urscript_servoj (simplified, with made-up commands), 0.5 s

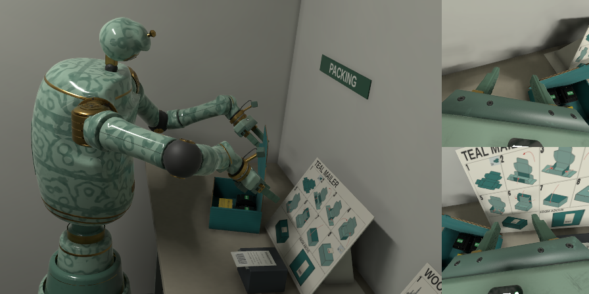R joints 99 41 -109 114 44 -62 101, 586 -119 199, 77 24 -59, 29 -96 -1, 67. L joints 31 44 -9 104 75 -74 17, 600 333 198, 75 -30 -59, -37 -93 0, 66. Torso joints 328. Base. Camera 359 -1589 869, 4 94 -34, 100 -1 10
right: servoj([1.7364, 0.7141, -1.8998, 1.9899, 0.7745, -1.0870, 1.7663])
right: rq_move(99)
left: servoj([0.5355, 0.7682, -0.1532, 1.8143, 1.3034, -1.2867, 0.2891])
left: rq_move(102)
set_torso([0.328])
set_base([0.000, 0.000, 0.0000])

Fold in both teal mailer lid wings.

right: servoj([1.7136, 0.6572, -1.8832, 2.1123, 0.7892, -1.2765, 1.9191])
right: rq_move(97)
left: servoj([0.4009, 0.7951, -0.1177, 2.0223, 1.2515, -1.3010, 0.4256])
left: rq_move(95)
